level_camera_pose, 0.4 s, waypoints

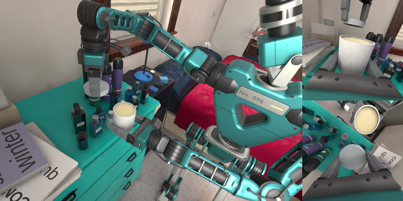R -126 322 460, 0 100 0, 16 -1 -99, 78. L -33 430 421, -87 0 50, 50 0 87, 76. Camera 1385, 10 61 79, 99 -17 0
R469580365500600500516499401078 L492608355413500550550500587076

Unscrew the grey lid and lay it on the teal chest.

R444591381500600499471500404064 L492608355413500550550500587060
